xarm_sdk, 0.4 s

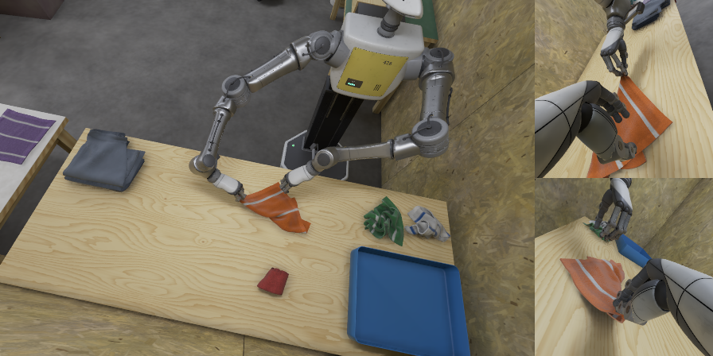R 651 -451 77, 10 33 -94, 29 90 34, 0, tips 18 49 132, 26 55 136, 7 60 135, -12 51 132. L 571 -231 127, 0 1 -100, -52 85 1, 44, tips 14 -20 134, 25 -80 136, 6 -81 135, -11 -81 132. Base. Camera 1046 -332 1150, -43 -1 -90, -18 98 8
right.set_servo_cartesian([651.2, -450.9, 76.9, 160.1, -0.2, 162.4])
right.set_gripper_position(0)
right.move_thumb(18.5, 49.3, 132.4)
right.move_index(26.0, 54.8, 135.7)
right.move_middle(6.8, 59.7, 134.8)
right.move_ring(-11.5, 50.8, 131.7)
left.set_servo_cartesian([571.5, -230.6, 127.5, 179.7, 0.2, -148.4])
left.set_gripper_position(360)
left.move_thumb(13.7, -20.5, 133.7)
left.move_index(25.1, -80.3, 135.6)
left.move_middle(6.3, -81.0, 135.2)
left.move_ring(-11.2, -81.3, 131.5)
base.move(0.0, 0.0, 0.0)

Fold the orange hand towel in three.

right.set_servo_cartesian([651.2, -450.8, 77.1, 160.1, -0.2, 162.4])
right.move_thumb(23.5, 86.3, 109.4)
right.move_index(19.0, 29.7, 122.3)
right.move_middle(5.7, 46.2, 128.3)
right.move_ring(-11.5, 51.7, 131.7)
left.set_servo_cartesian([557.4, -288.0, 82.8, 180.3, -0.1, -141.4])
left.set_gripper_position(354)
left.move_thumb(13.7, -20.5, 134.7)
left.move_index(25.1, -81.2, 135.6)
left.move_middle(6.3, -80.0, 135.2)
left.move_ring(-11.2, -80.9, 131.5)
